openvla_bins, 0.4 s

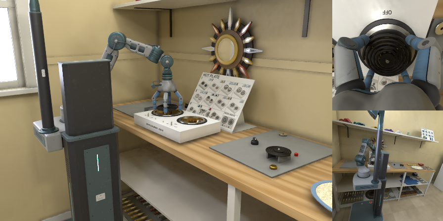R 8 -20 1708, 1 97 25, 15 -25 96, 126, tips 0 -72 158, 72 0 158, 0 73 158, -73 0 158. Base. Camera 505, -2 -97 -25

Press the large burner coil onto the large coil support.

128 134 130 128 128 128 176 128 128 128 128 128 128 128 128 128 128 128 128 128 128 128
